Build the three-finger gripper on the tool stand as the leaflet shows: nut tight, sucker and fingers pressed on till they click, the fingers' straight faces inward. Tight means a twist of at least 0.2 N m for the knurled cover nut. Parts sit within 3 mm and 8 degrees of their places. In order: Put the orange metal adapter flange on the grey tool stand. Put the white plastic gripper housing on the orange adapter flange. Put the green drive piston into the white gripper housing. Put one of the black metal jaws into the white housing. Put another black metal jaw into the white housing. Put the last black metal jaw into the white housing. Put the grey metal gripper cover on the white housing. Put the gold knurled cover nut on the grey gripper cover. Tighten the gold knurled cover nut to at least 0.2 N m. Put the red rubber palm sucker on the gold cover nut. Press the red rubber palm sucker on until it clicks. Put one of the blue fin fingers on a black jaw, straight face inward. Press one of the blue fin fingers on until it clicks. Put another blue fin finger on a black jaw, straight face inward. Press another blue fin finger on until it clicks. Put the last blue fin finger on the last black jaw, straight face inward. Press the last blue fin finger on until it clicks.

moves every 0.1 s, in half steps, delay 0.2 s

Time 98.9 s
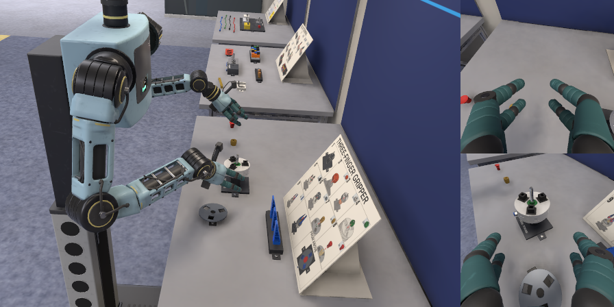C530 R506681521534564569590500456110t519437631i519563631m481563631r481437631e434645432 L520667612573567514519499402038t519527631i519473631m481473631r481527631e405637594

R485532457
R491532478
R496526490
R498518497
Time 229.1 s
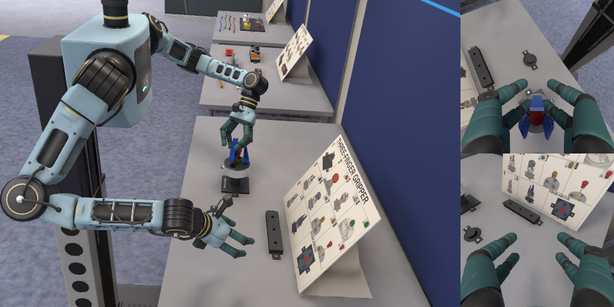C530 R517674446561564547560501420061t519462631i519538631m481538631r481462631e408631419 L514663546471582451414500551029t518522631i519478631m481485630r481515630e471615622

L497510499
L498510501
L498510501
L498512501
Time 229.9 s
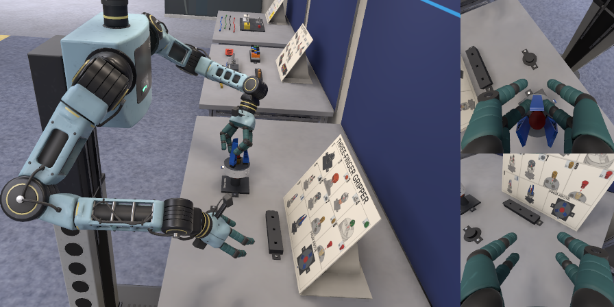C530 R517674446561564547560501420061t519462631i519538631m481538631r481462631e408631419 L514666546471581450415501552029t518522631i519478631m481485630r481515630e470617622

L497500499
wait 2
Lm500492500r500508500
Lm500493499r500507499
Lm500494498r500506498
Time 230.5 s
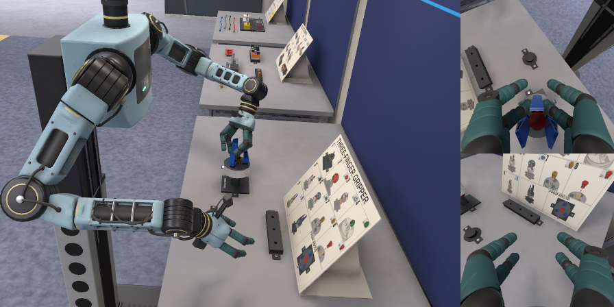C530 R517674446561564547560501420061t519462631i519538631m481538631r481462631e408631419 L514667546471582450415501552029t518522631i519478631m481485630r481515630e470617621

Lm500493500r500507500
Lm500497501r500503501
hold
Lm500500502
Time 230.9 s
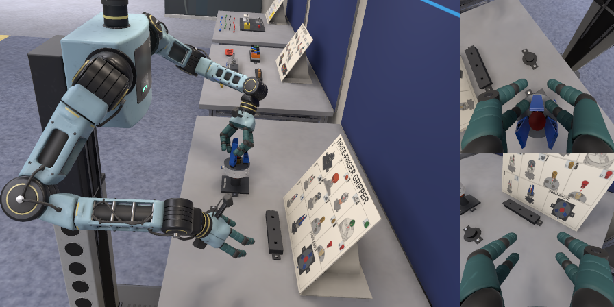C530 R517674446561564547560501420061t519462631i519538631m481538631r481462631e408631419 L514667546471582450415501552029t518522631i519478631m481479629r481521629e470617621

Lm500501501r500499501
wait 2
L499488503497500502500
L500476504495500503500
L503458508490500506500
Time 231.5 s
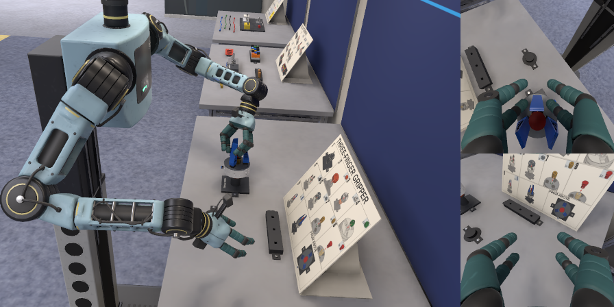C530 R517674446561564547560501420061t519462631i519538631m481538631r481462631e408631419 L514667546471581450415501552029t518522631i519478631m481477631r481523631e470617621

L504446510486500508500
L505444508487500510500
L504450510489500509500
L501464506493500507500
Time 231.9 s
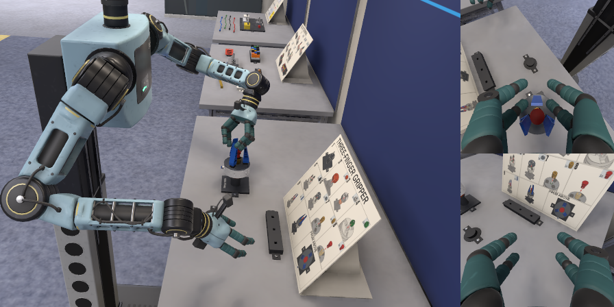C530 R517674446561564547560501420061t519462631i519538631m481538631r481462631e408631419 L514660547468577445414501552029t518522631i519478631m481478631r481522631e470616622

L500478504493500504500
hold
hold
hold
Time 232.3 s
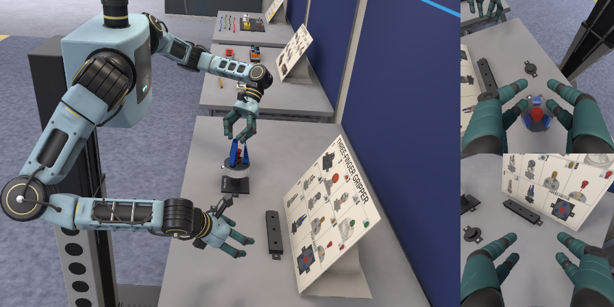C530 R517674446561564547560501420061t519462631i519538631m481538631r481462631e408631419 L515654548465573442414500552029t518522631i519478631m481478631r481522631e471614623

hold
L497500499t500496500i500505500m500504500r500495500
hold
L497500499502502499500t500496500i500505500m500504500
Lt500496500i500505500m500504500r500495500
Lt500496500i500505500m500504500r500495500
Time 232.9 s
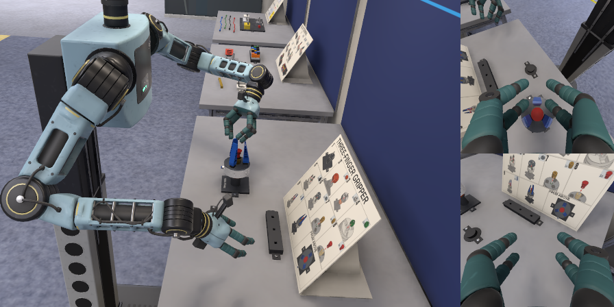C530 R517674446561564547560501420061t519462631i519538631m481538631r481462631e408631419 L515654548465573441414500552023t518520631i519481631m481480631r481520631e471614623

L499500498501500502500t500496500i500505500m500504500
Lt500496500i500505500m500504500r500495500
L497502499t500496500i500505500m500504500r500495500
Lt500496500i500505500m500504500r500495500
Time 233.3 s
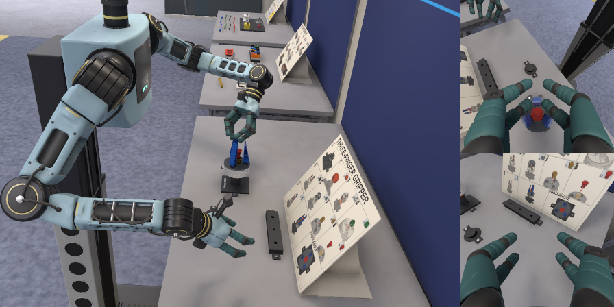C530 R517674446561564547560501420061t519462631i519538631m481538631r481462631e408631419 L515654548465574442415500552013t518515631i519486631m481484631r481514631e471614623

L498502501t500496500i500505500m500504500r500495500
L498502501t500496500i500505500m500504500r500495500
Lt500496500i500505500m500504500r500495500
L497504499t500496500i500503500m500499500
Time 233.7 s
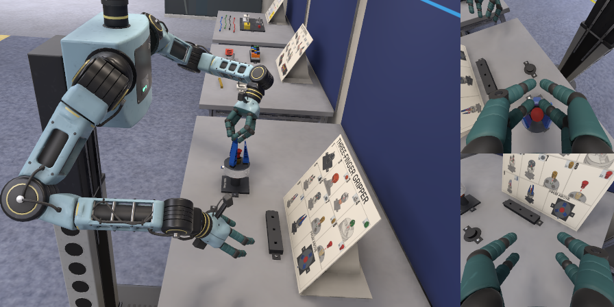C530 R517674446561564547560501420061t519462631i519538631m481538631r481462631e408631419 L515654548464573442415499552003t518511631i519491631m481488631r481509631e471615623

L497504499t500499500m500501500r500499500
L497506499t500493497i500512495m500510496r500490495
L498508501t500497498i500507497m500507498r500495498
L498512501
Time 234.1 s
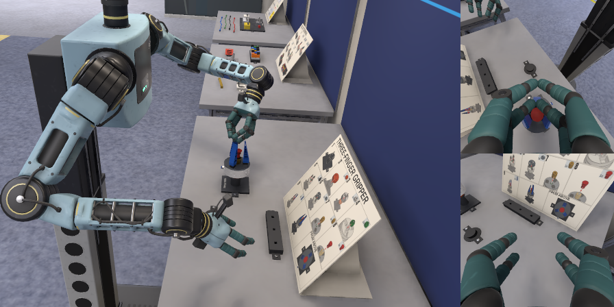C530 R517674446561564547560501420061t519462631i519538631m481538631r481462631e408631419 L515655548464573442415499552000t518508631i519494632m481490631r481505631e471615622

L498514501t500497499
L497516499m500505498
L497520499500500500500
Lt500497499m500505498
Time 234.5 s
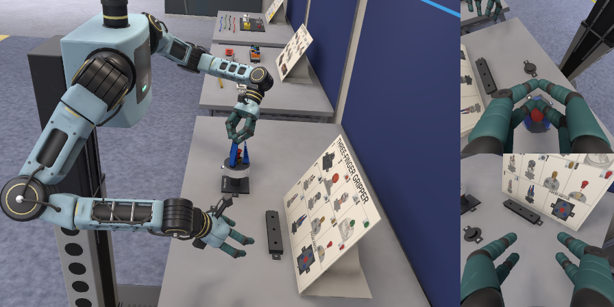C530 R517674446561564547560501420061t519462631i519538631m481538631r481462631e408631419 L515656548464573442415500552000t518508631i519495631m481491631r481504630e471615622

L500518500r500498500
L500518500i500505497r500499500
hold
hold
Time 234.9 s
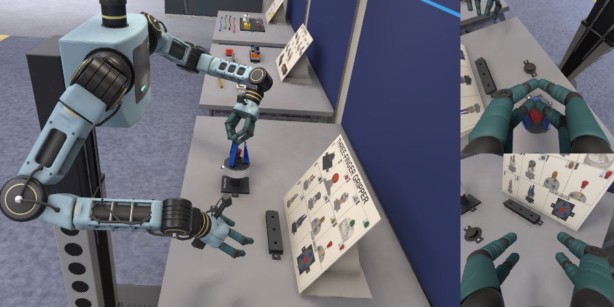C530 R517674446561564547560500420061t519462631i519538631m481538631r481462631e408631419 L515656548465574442415500552000t518508631i519495631m481489631r481502629e471615622

L500506500t500501500i500501499m500503499r500503502
L500494500t500515502i500485502m500488501r500519505
L495472496t500530501i500467501m500472501r500536504
L486448490497498502500t500533500i500463500m500468500r500535503e500482512
L464428473494494501500r500531499e493478519
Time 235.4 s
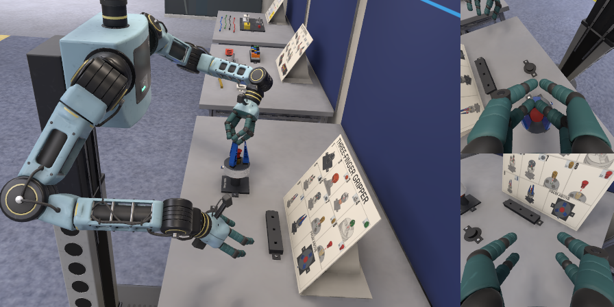C530 R517674446561564547560501420061t519462631i519538631m481538631r481462631e408631419 L515656548464574442415500552009t518515632i519490632m481486632r481508630e471615622

L441418454492490503500t500511498r500516498e486478523
L425408441490488506500r500508499
L420402437490488506500i500498499
L424402439488488507500
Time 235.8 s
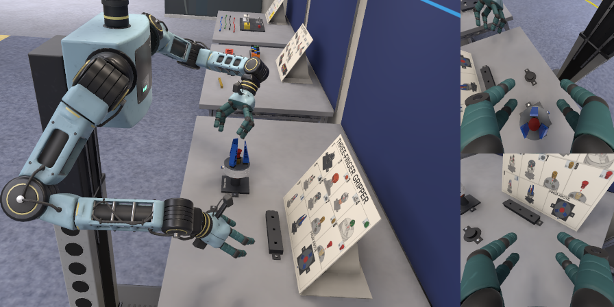C530 R517674446561564547560501420061t519462631i519538631m481538631r481462631e408631419 L509645543466572439413500549069t518543631i519458632m481458632r481542631e470612625

L432412444490490506500
L443424453490492506500
L451440462492494505500
L465456475
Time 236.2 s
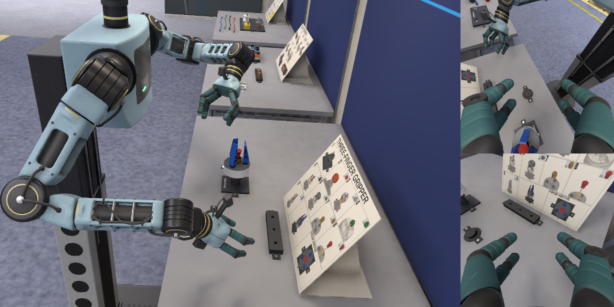C530 R517674446561564547560501420061t519462631i519538631m481538631r481462631e408631419 L497629532469568433410500543071t518543631i519457631m481457632r481543631e468609627

L478472483496496500500
L487484491
hold
L494496499498500501500
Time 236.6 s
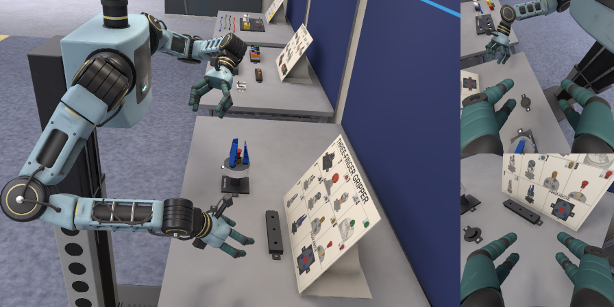C530 R517674446561564547560501420061t519462631i519538631m481538631r481462631e408631419 L492621528470565431408500540071t518543631i519457631m481457631r481543631e469609627

hold
hold
hold
hold
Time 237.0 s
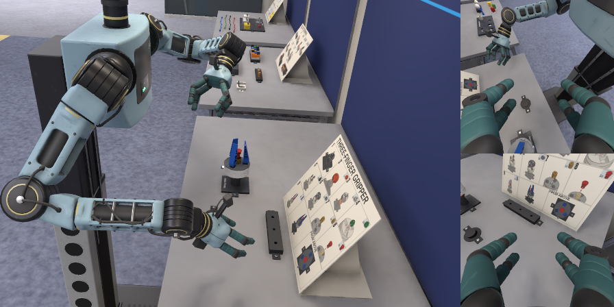C530 R517674446561564547560501420061t519462631i519538631m481538631r481462631e408631419 L491621527470565430408500540071t518543631i519457631m481457631r481543631e469608628

hold
L498500501
hold
hold
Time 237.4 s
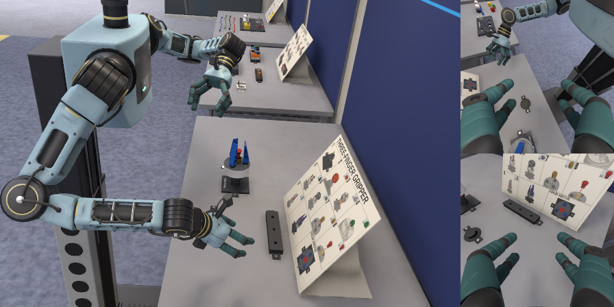C530 R517674446561564547560501420061t519462631i519538631m481538631r481462631e408631419 L491621527470565430408500540071t518543631i519457631m481457631r481543631e469608628

hold
hold
hold
hold
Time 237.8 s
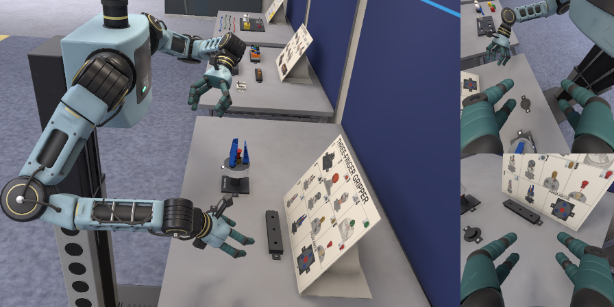C530 R517674446561564547560501420061t519462631i519538631m481538631r481462631e408631419 L491621528470565430408500540071t518543631i519457631m481457631r481543631e469608628

done
